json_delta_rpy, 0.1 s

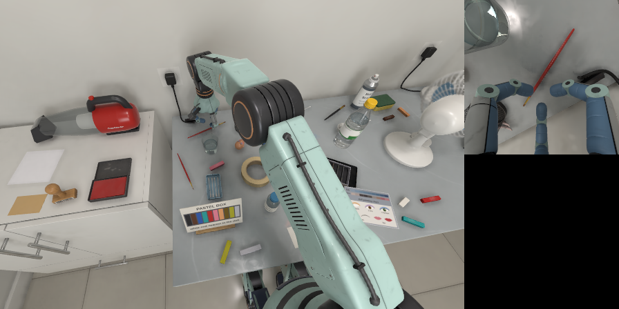R 626 191 34, 2 0 -100, 93 36 2, 29, tips 0 -23 133, 20 11 132, -20 11 133. Base. Head -10 56. Camera 53 198 635, 55 -10 -83, -18 -98 0

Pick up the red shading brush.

{"arm": {"position": {"x": -0.4, "y": 3.4, "z": -9.9}, "rotation": {"roll": 0.0, "pitch": 0.4, "yaw": 0.0}}}
